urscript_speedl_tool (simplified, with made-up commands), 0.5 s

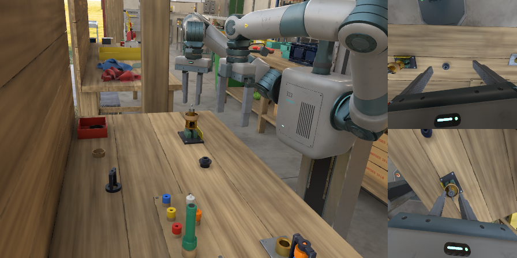R 7 337 1169, 0 100 1, -94 0 34, 40. L 131 303 913, 0 100 0, 43 0 -90, 128. Base. Camera 494, 2 36 93, 100 -5 0

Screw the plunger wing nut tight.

right: speedl(in_tool([0.002, 0.000, 0.014, 0.00, 0.00, 0.00]), a=5)
right: rq_move(175)
left: speedl(in_tool([0.000, -0.001, 0.000, 0.00, 0.00, 0.00]), a=5)
left: rq_move(0)
set_base([0.000, 0.000, 0.000])
